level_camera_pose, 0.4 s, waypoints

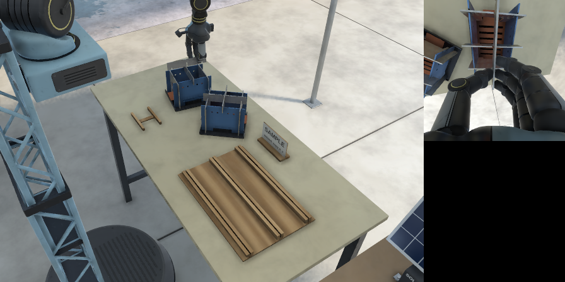R -61 880 1521, -4 99 10, -36 -11 93, 0, tips 0 -12 175, 30 8 178, 0 8 178, -30 8 177. Camera 1940, 0 67 74, 100 0 0
R485720630496599510464489593000t500500500i500500500m500500500r500500500

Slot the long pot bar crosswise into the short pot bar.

R485724632495599511464488593000t500525486i500487494m500488495r500488495
